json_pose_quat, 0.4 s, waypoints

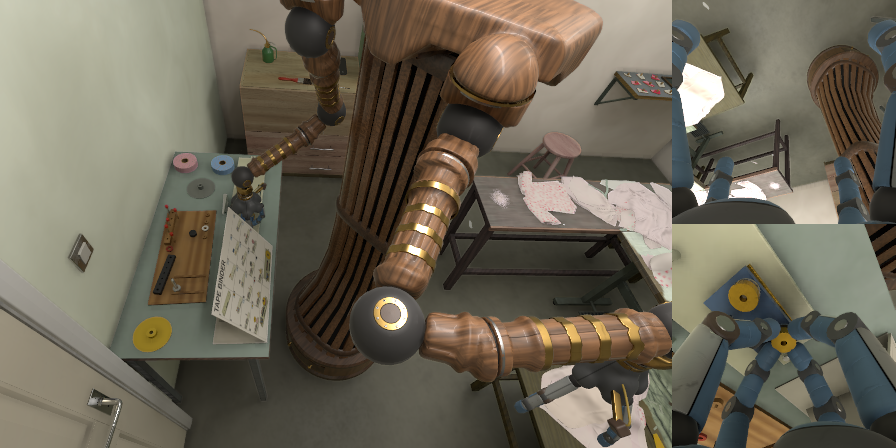R 239 -412 46, 0 0 -100, 55 84 0, 19, tips 0 -19 178, 19 0 178, 0 19 178, -19 0 177. L 219 691 601, 0 0 -100, 94 -34 0, 195, tips 0 110 179, 110 0 179, 0 -110 179, -110 0 179. Base. Camera 734 451 1339, -48 -38 -79, -71 70 10
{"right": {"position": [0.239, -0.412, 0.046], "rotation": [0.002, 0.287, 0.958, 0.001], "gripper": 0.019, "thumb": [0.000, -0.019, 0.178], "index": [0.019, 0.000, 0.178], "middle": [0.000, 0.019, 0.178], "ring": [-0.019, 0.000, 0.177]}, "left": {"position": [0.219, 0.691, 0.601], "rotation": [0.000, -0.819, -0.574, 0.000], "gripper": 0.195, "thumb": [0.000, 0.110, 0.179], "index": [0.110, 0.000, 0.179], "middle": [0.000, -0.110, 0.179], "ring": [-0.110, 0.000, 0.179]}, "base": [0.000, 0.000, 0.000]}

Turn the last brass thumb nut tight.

{"right": {"position": [0.238, -0.411, 0.047], "rotation": [-0.001, 0.652, 0.758, 0.001], "gripper": 0.004, "thumb": [0.000, -0.016, 0.176], "index": [0.014, 0.000, 0.175], "middle": [0.000, 0.015, 0.175], "ring": [-0.014, 0.000, 0.175]}, "left": {"position": [0.218, 0.691, 0.601]}}
